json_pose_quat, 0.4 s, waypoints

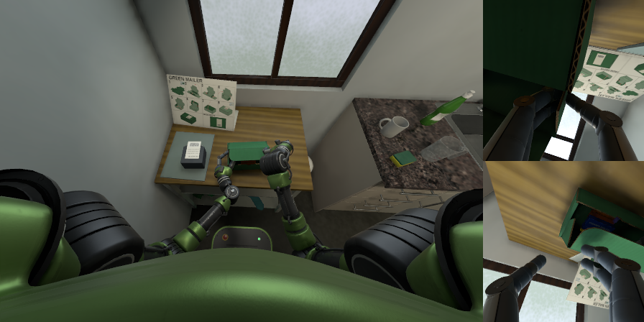R 520 -133 212, 61 11 -78, -45 86 -24, 52, tips 0 -35 146, 12 34 147, -12 34 147. L 537 89 112, 98 -18 -1, 18 98 -8, 0, tips 0 10 144, 12 -3 145, -12 -7 145. Base. Camera 96 3 864, 47 2 -88, 4 -100 0
{"right": {"position": [0.520, -0.133, 0.212], "rotation": [0.327, -0.263, 0.907, -0.035], "gripper": 0.052, "thumb": [0.000, -0.035, 0.146], "index": [0.012, 0.034, 0.147], "middle": [-0.012, 0.034, 0.147]}, "left": {"position": [0.537, 0.089, 0.112], "rotation": [0.698, 0.037, 0.709, -0.094], "gripper": 0.000, "thumb": [0.000, 0.010, 0.144], "index": [0.012, -0.003, 0.145], "middle": [-0.012, -0.007, 0.145]}, "base": [0.000, 0.000, 0.000]}

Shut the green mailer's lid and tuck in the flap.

{"right": {"position": [0.516, -0.053, 0.212], "rotation": [0.111, -0.514, 0.850, -0.005], "gripper": 0.053, "thumb": [0.000, -0.036, 0.146], "index": [0.012, 0.035, 0.147]}, "left": {"position": [0.537, 0.089, 0.110], "rotation": [0.692, 0.034, 0.715, -0.094], "thumb": [0.000, 0.001, 0.140], "index": [0.012, 0.012, 0.136], "middle": [-0.012, -0.002, 0.143]}, "base": [-0.001, -0.001, 0.000]}
